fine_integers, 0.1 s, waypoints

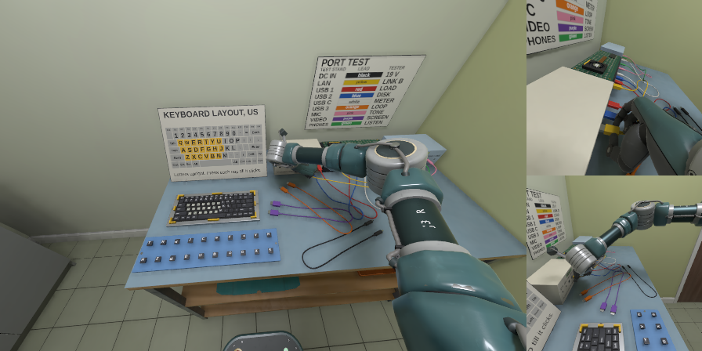R 670 -224 43, 36 -15 -92, -12 -99 12, 3, tips 16 34 106, 18 59 109, 6 45 63, -10 43 56, -22 42 51. Base. Head -4 45. Camera 134 -8 569, 70 -5 -71, -7 -100 0
66954,-22427,4284,29452,-1393,5698,313,1585,3352,10641,1828,5854,10949,648,4475,6301,-1025,4277,5621,-2184,4163,5077,0,0,0,-704,7861

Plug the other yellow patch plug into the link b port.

67409,-22375,4318,29367,-1355,5707,0,2007,5241,9550,2243,3860,9552,648,4479,6312,-969,4151,5629,-2108,4079,5154,-4,-2,1,-673,7863
